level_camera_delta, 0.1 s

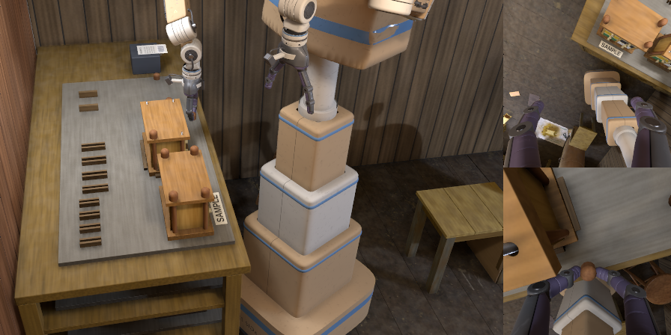R -148 1124 1741, 0 100 -1, 13 1 99, 18, tips 0 -16 146, 0 19 146. L 128 787 1319, 0 100 0, -67 0 74, 126, tips 0 75 146, 0 -74 147. Base. Camera 1205, 3 61 79, 100 -4 0

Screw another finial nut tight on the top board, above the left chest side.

R498462478501473500485t500512495i500482493 L500500500 B500500500
